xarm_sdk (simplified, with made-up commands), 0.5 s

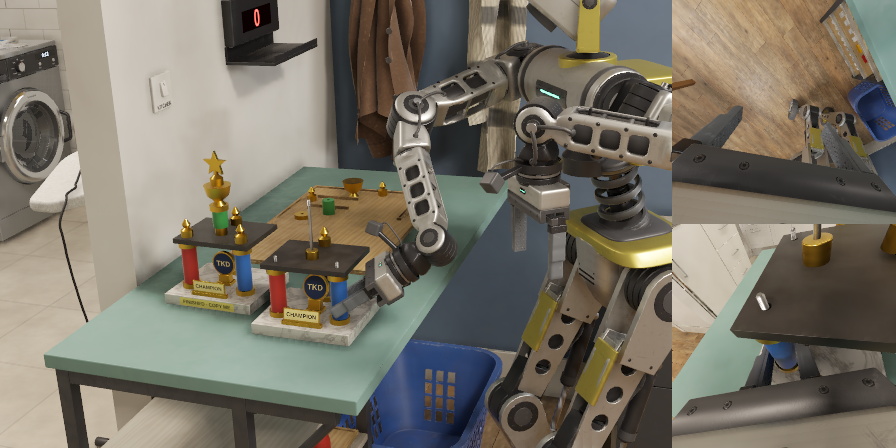R 540 39 55, 81 -25 -53, -29 -96 0, 29. L 308 350 230, 0 0 -100, 0 -100 0, 110. Base. Camera 937 1616 793, -23 -91 -34, -96 26 -5
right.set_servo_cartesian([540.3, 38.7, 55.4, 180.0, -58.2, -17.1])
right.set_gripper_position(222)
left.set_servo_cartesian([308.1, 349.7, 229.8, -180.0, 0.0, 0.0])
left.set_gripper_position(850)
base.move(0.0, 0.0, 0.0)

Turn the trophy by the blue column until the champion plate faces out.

right.set_servo_cartesian([503.0, 81.1, 55.4, 180.0, -58.2, -10.7])
right.set_gripper_position(0)
left.set_servo_cartesian([307.4, 350.5, 229.5, -180.1, 0.0, 0.0])
